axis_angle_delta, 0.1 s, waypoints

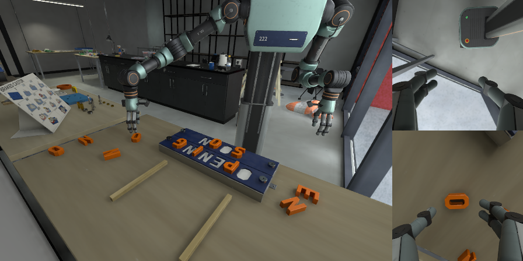R 357 -662 82, 1 1 -100, 98 20 1, 80, tips 0 -49 145, 12 48 147, -12 48 146. L 262 228 106, 0 0 -100, -99 10 0, 77, tips 0 48 145, 12 -46 147, -12 -46 146. Base. Camera 1105 -261 479, -88 -11 -46, -14 99 3

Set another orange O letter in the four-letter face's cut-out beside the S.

right position: -0.1 -0.7 -1.3; rotation: -0.39 0.26 -0.88 1.1; gripper: 8.0; thumb: 0.0 0.0 0.0; index: 0.0 0.1 0.0; middle: 0.0 0.1 0.0
left position: 0.0 0.1 0.0; rotation: 0.85 -0.53 -0.03 0.4; gripper: 7.9; thumb: 0.0 0.2 0.0; index: 0.0 -0.1 0.0; middle: 0.0 0.0 0.0
base: 0.0 0.0 0.0
